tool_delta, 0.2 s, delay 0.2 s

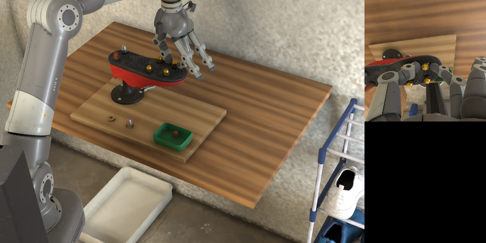R -58 1020 1518, 0 100 0, 75 0 -66, 24, tips 0 -25 176, 30 120 161, 0 23 178, -30 122 160. Camera 1211, -2 64 77, 100 3 0

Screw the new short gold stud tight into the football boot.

R501500500500501403491t500505500i500505495m500495500r500503497
